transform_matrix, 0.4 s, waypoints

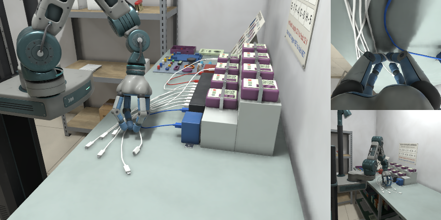R 413 -53 834, 2 -37 -93, 76 -60 26, 16, tips 0 -9 157, 13 0 159, 0 27 158, -26 0 157. Base. Camera 743 -795 1276, -26 86 -44, 96 28 -1
matrix: 0.655 0.755 0.025 0.413 0.707 -0.601 -0.374 -0.053 -0.267 0.262 -0.927 0.834; gripper: 0.016; thumb: 0.000 -0.009 0.157; index: 0.013 0.000 0.159; middle: 0.000 0.027 0.158; ring: -0.026 0.000 0.157
base: 0.000 0.000 0.000

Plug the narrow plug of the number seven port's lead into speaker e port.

matrix: 0.655 0.755 0.025 0.413 0.707 -0.601 -0.373 -0.053 -0.267 0.262 -0.927 0.834; gripper: 0.026; thumb: 0.000 -0.020 0.157; index: 0.020 0.000 0.159
